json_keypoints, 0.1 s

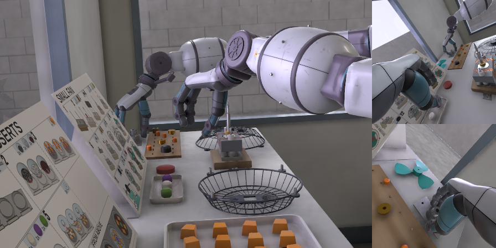R 973 -363 28, 0 -1 -100, 87 49 -1, 46, tips 21 24 153, 34 91 155, 9 91 154. L 744 97 147, 25 -24 -94, -69 64 -35, 40, tips 22 -28 153, 30 -88 154, 6 -88 154. Base. Camera 707 1263 386, 5 -98 -20, -100 -4 -5
{"right": {"points": [973.8, -362.8, 148.5, 944.4, -379.8, 28.7, 1002.1, -347.1, 28.2], "thumb": [21.3, 24.4, 153.3], "index": [33.5, 91.0, 154.7], "middle": [8.7, 91.3, 154.4]}, "left": {"points": [713.6, 125.6, 259.7, 723.2, 116.4, 136.7, 764.5, 77.9, 157.5], "thumb": [21.6, -27.7, 153.3], "index": [29.6, -88.3, 154.4], "middle": [6.1, -88.4, 154.3]}, "base": [0.0, 0.0, 0.000]}

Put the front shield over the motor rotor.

{"right": {"points": [973.9, -362.7, 148.3, 946.6, -378.5, 28.5, 1000.0, -348.2, 28.0], "thumb": [21.3, 28.4, 153.3], "index": [33.5, 87.0, 154.7], "middle": [8.7, 88.3, 154.4]}, "left": {"points": [713.7, 125.6, 259.5, 723.4, 116.3, 136.5, 764.5, 78.0, 157.2], "thumb": [21.8, -27.7, 153.3], "index": [29.6, -87.6, 154.0], "middle": [6.1, -87.6, 154.5]}, "base": [-0.1, 0.0, 0.000]}
